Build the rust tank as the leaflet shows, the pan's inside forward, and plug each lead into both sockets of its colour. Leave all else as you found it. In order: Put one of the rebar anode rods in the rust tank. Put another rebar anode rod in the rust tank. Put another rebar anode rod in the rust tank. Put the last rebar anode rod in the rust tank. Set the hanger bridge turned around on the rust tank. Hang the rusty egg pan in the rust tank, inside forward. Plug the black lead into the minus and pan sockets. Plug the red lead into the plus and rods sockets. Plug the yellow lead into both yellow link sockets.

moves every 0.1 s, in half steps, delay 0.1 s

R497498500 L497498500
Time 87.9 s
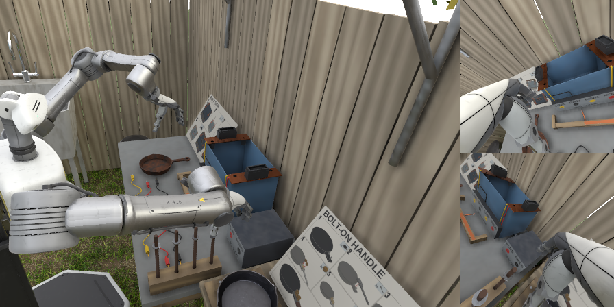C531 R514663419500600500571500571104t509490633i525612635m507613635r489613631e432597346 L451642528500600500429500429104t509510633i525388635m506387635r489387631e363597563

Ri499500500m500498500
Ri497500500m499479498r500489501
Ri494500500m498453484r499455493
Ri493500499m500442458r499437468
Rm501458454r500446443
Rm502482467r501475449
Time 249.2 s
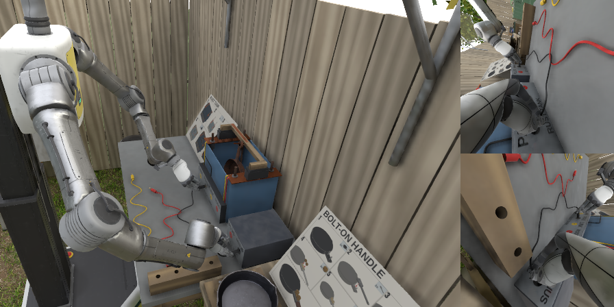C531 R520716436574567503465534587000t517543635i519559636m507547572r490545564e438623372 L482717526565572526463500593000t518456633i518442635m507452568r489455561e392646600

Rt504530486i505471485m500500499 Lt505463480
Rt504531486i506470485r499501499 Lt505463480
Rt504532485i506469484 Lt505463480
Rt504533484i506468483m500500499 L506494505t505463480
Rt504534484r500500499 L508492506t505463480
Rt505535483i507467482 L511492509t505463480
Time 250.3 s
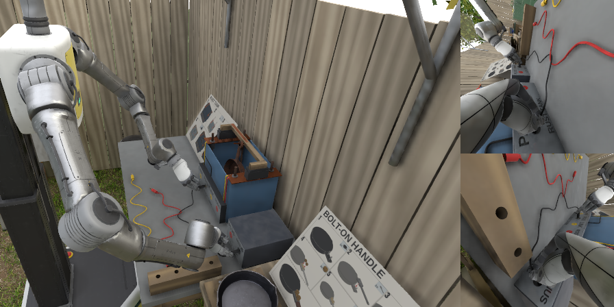C531 R520716436574567503465534587000t517543635i518559636m507548570r489546562e438623373 L482716526564572525464500593000t518456633i518442635m507451568r489454560e393645600

Rt506540478i508461476 L527492515501498496500t505463480
Rt506540478m500501499r500500499 L528492516t505464480
Rt506540478 L528492516t505464480
Rt506540478 Lt505464480
Rt505540478 L530492515t505464480
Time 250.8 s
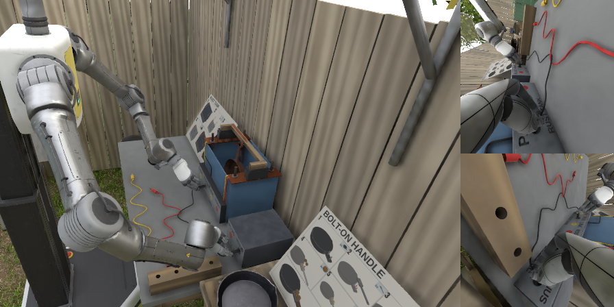C531 R520716436574567504465534587000t517544634i518559636m507549568r489546560e438623373 L482716526565572525464500593000t518455633i518442635m507451568r489454560e393646600

Rt505540478 Lt505464480
R500500503500500500500t505540478 L500500503500500500500t505464480
Rt505540478 Lt505464480
R500498503t505540478 Lt505464480
Rt505538479 Lt505464480i508538477
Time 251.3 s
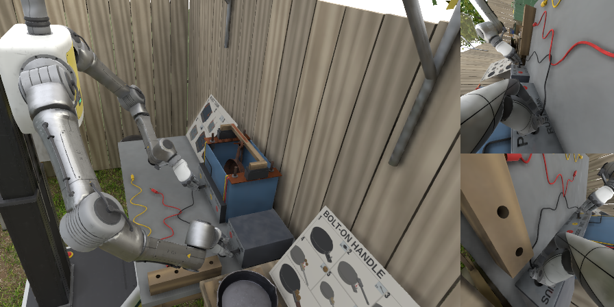C531 R520717436574567503465534587000t518546634i518557635m507549568r489546560e438623373 L482717526564573524464500593000t518455633i518443635m507451567r489454560e392646600

Rt505538479 Lt505464480
Rt505538479 Lt505464480
Rt505538479 L499498502500500500500t505464480
Rt505538479 Lt505464480
Rt505538478 Lt505464480
Rt505538478 Lt505464480
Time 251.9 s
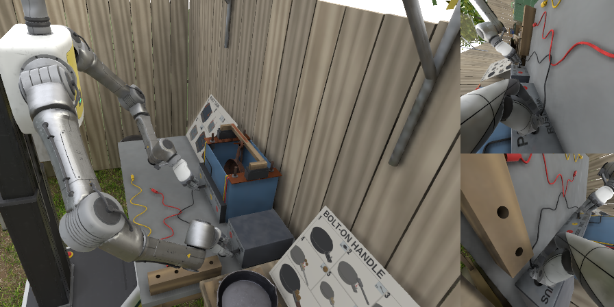C531 R520716436574567503465534587000t518546634i518557635m507549568r489546560e437623372 L482717526564573524464500593000t518455633i518443635m507451567r489454560e392646600

Rt505538479 L497498500t505464480
Rt505538479 Lt505464480
Rt505538479 Lt505464480
Rt505538479 Lt505464480
Rt505538479 Lt505464480
Rt505538479 Lt503470485i506532482m500501502r500500501
Rt505538479 Lt501488494i503514493m500502504r500501506
Rt505538479 Lt498505500i499496499m500501506
Rt505538479 Lt498510501i498491500m499501510r500503508
Rt505538479 Lt498511502i497488501r500502507
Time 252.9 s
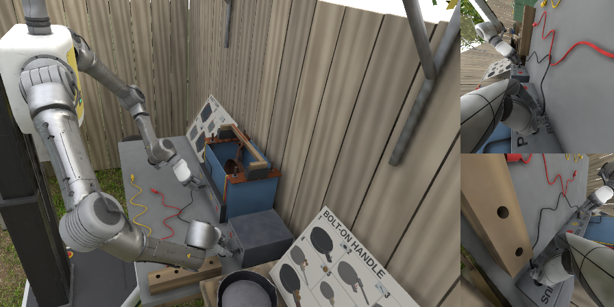C531 R520716436574567503465534587000t518546634i518557635m507549568r489546560e437623372 L482717526564573525464500593000t518456633i519444634m507453571r489455565e392646600

Rt505538479 Lt498509501m500500502r500501505
Rt505538479 Lt499503501i499497501m500500502
Rt505538479 Lt500499500i500500501
Rt505538479 L499496502i500501500m500500502
Rt505538479 L500490500501498496500
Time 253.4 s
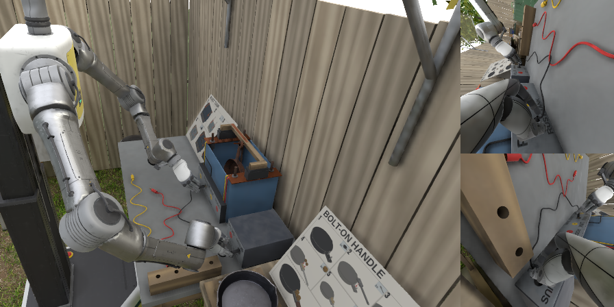C531 R520716436574567503465534587000t518546634i518557635m507549568r489546560e437623372 L482717526564573525464500593008t516467635i516432636m507453579r489457572e392646600

Rt505538479 L497488497
Rt505538479 L494490498501498496500
Rt505538479 L496494499503498497500
Rt505538479
Rt505538479
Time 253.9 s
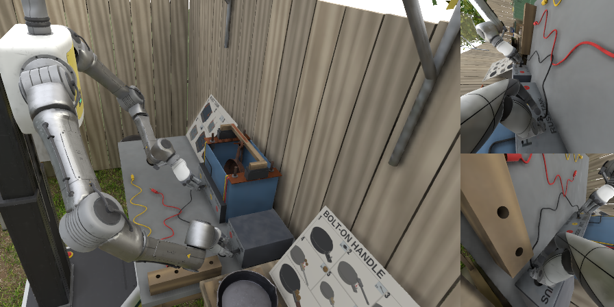C531 R520716436574567503465534587000t518546634i518557635m507549568r489546560e437623372 L482715526566571527462500593006t516465634i517433635m507453580r489457572e391646600

Rt505538479
Rt505538479
Rt505538479
Rt505538479
Rt505538479 L497498503
Rt505538479 L495498506
Rt505538479
Rt505538479
Rt505538479
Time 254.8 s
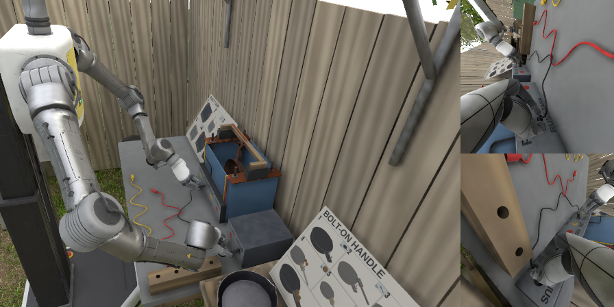C531 R520716436574567503465534587000t518546634i518557635m507549568r489546560e437623372 L482715526566570527462500593006t516465634i517433635m507453580r489457572e391646600

Rt505538479
Rt505538479 Lt500499500
Rt505538479 Lt501496500i500504500
Rt505538479 Lt501495500
Rt505538479 Lt501495500i501505500
Rt505538479 Lt501495500i501505500
Rt505538479 Lt501496500i501505500
Rt505538479 Lt500497499i500503499
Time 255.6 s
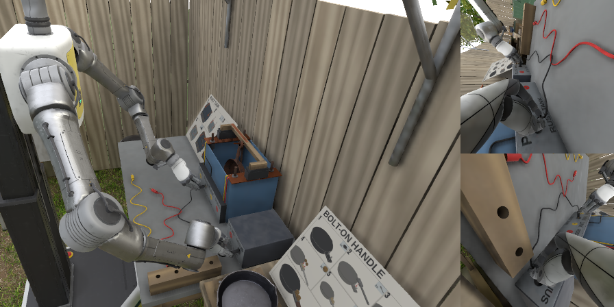C531 R520716436574567503465534587000t518546634i518557635m507549568r489546560e437623372 L482715526566570527462500593000t517460635i517438636m507453580r489457572e391646600

Rt505538479 Lt501490497i501509497m500500499r500500498
Rt505538479 Lt501489496i501511496m500500497r500500497
Rt505538479 Lt501488496i502512496r500500497
Rt505538479 Lt501488496i502512496m500500497r500500497
Rt505538479 Lt501487496i502513496m500500497r500500497
Rt505538479 Lt501486495i502514495m500500497r500500497
